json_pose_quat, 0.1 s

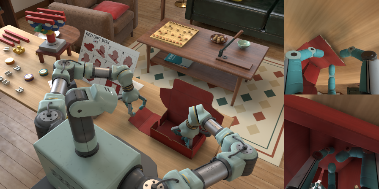R 542 -56 758, 10 25 -96, -98 18 -6, 10, tips 0 1 146, 16 10 108, -16 10 109. L 523 234 782, 5 -25 -97, 7 97 -25, 45, tips 0 31 132, 26 -15 132, -26 -15 132. Base. Camera -249 -412 1806, 59 46 -67, 62 -79 0
{"right": {"position": [0.542, -0.056, 0.758], "rotation": [0.122, -0.638, 0.758, 0.063], "gripper": 0.010, "thumb": [0.000, 0.001, 0.146], "index": [0.016, 0.010, 0.108], "middle": [-0.016, 0.010, 0.109]}, "left": {"position": [0.523, 0.234, 0.782], "rotation": [0.031, 0.033, 0.991, -0.127], "gripper": 0.045, "thumb": [0.000, 0.031, 0.132], "index": [0.026, -0.015, 0.132], "middle": [-0.026, -0.015, 0.132]}, "base": [0.000, 0.000, 0.000]}

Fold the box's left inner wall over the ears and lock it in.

{"right": {"position": [0.540, -0.057, 0.748], "rotation": [0.117, -0.637, 0.759, 0.064], "gripper": 0.018, "thumb": [0.000, -0.013, 0.153], "middle": [-0.016, 0.010, 0.108]}, "left": {"position": [0.526, 0.228, 0.759], "rotation": [0.025, -0.008, 0.989, -0.146], "thumb": [0.000, 0.031, 0.133], "middle": [-0.027, -0.015, 0.132]}}
